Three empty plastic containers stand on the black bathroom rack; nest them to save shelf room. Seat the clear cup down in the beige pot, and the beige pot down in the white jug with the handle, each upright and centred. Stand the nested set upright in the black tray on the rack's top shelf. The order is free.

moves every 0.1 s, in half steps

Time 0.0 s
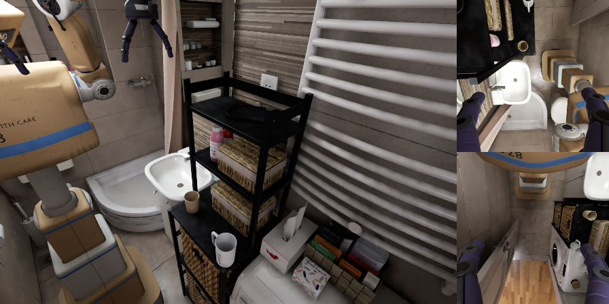C534 R374535362500600500573500569126t500426646i500574647e312503357 L440535430500600500428500431126t500575646i500426647e384500429

R496498500 L496498500t500499500i500501500
L495500504501506503500t500488500i500512500
L494502510503514511500i500512500
L493506519504522516500t500489500i500511500e513500505
L493510524507528520500t500493500i500511500e516498507
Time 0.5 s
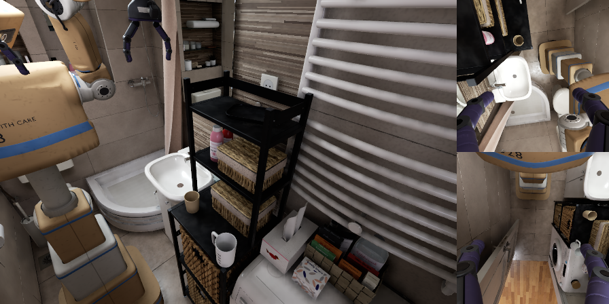C534 R374535362500600500573500569126t500426646i500574647e312503357 L440537433491600503420495440106t500561646i500439647e385500430

R495498501 L493514524508530521500t500494500i500511500e516500505
L491516523507530523500t500495500i500511500
L489516522506530522500t500494500i500504500
L488518523506530522500t500493500i500504500
L488522523507530523500i500500499e520514475
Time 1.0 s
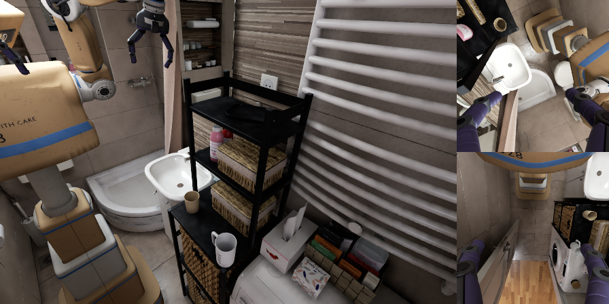C534 R374535362500600500573500569126t500426646i500574647e312503357 L438542440473595514409480464085t500551646i500450647e389500429

L490526524508532521500t500492501i500520499e521520464
L489530522508532521500t500499500i500502500e521524461
L488532523507532523500t500499499e518524462
L487538525508532521500e515522467
L487542525508532521500e509516477
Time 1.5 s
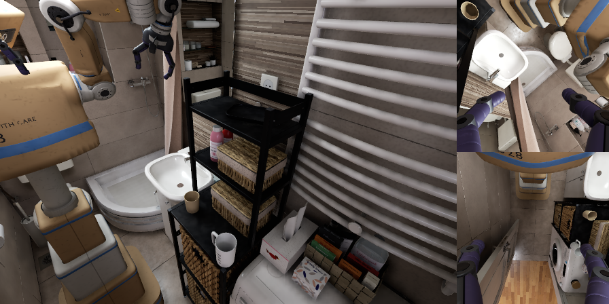C534 R374535362500600500573500569126t500426646i500574647e312503357 L436550446462588529408464487077t500548646i500454647e393505420

L486548524507530520500
L485554526507532520500
L486562527508534518500
L488570528507534516500
L490580529506536513500
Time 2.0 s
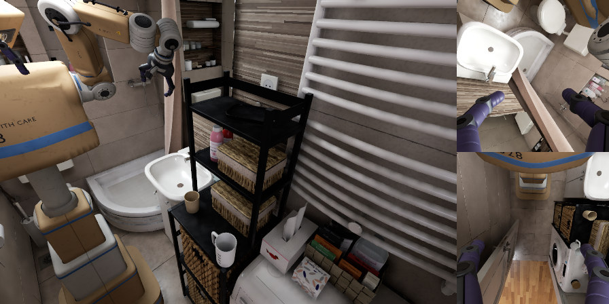C534 R374535362500600500573500569126t500426646i500574647e312503357 L433568454458577549416446513079t500548646i500453647e393507419

L492584530503536511500e511492516
L495588532501538510500e513500505
L499592532500538507500e517514487
L504594533498538503500e520524475
L506598534497540501500e522532467
